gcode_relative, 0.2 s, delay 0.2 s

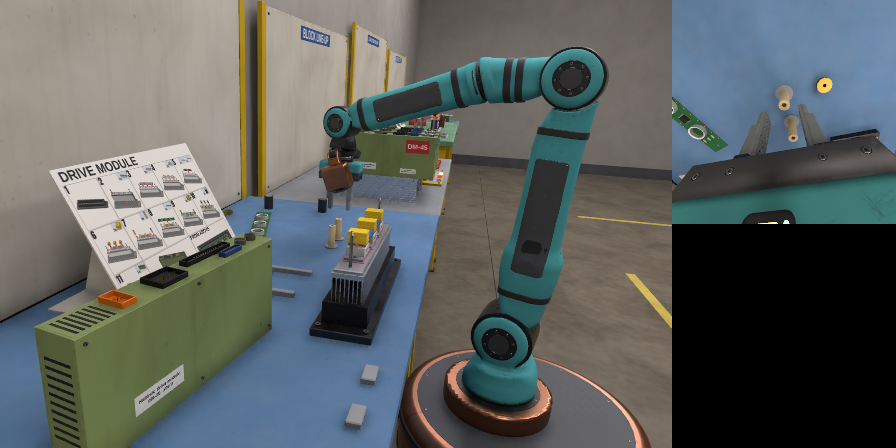R 511 -163 101, 0 0 -100, -100 8 0, 40. Camera 297 1130 433, 16 -95 -28, -98 -18 4

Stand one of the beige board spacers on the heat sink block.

G91 G1 X-0.3 Y0.4 Z-7.1
